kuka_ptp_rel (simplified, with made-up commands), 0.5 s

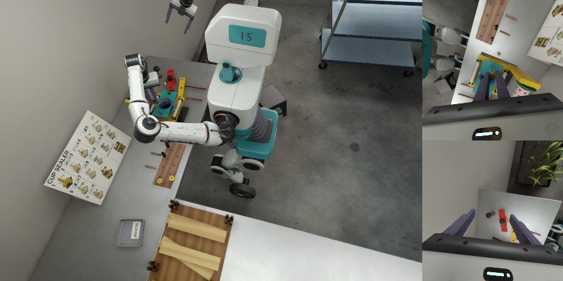R joints -8 119 29 107 -71 73 -60, 483 -381 327, 50 0 -87, -87 0 -50, 102. L joints 124 27 -99 91 -60 96 4, 439 110 277, 0 0 -100, 86 51 0, 17. Torso joints 257. Base. Camera -117 692 1209, 20 -42 -89, -96 -28 -9

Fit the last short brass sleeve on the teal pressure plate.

R: PTP_REL {A1 0.03, A2 0.01, A3 0.02, A4 -0.06, A5 0.05, A6 0.05, A7 -0.05}
L: PTP_REL {A1 -1.16, A2 0.58, A3 -2.13, A4 2.82, A5 -1.19, A6 -3.47, A7 0.86}
L: GRIP(0.0)
